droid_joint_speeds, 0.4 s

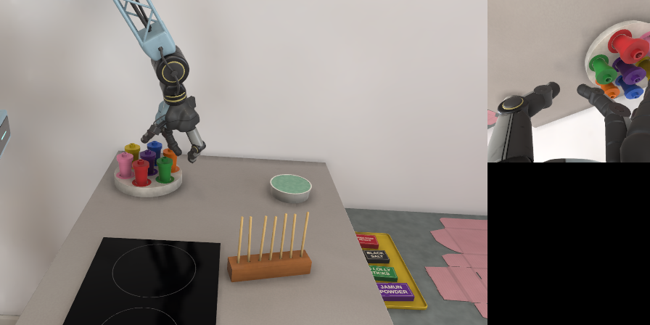R joints 12 28 23 124 3 19 -124, 632 131 163, 17 23 -96, -63 77 7, 29, tips 0 -28 176, 30 125 156, 0 25 178, -30 125 157. Torso joints 661. Camera 452 -1009 687, 27 86 -43, 96 -27 7

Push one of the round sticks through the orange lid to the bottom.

[0.12, 0.11, -0.19, -0.36, -0.08, 0.36, 0.09, 0.81, 0.000, 0.000, 0.000, 0.000, 0.000, 0.000, 0.000, 0.000, 0.000, 0.000, 0.000, 0.000, 0.000]
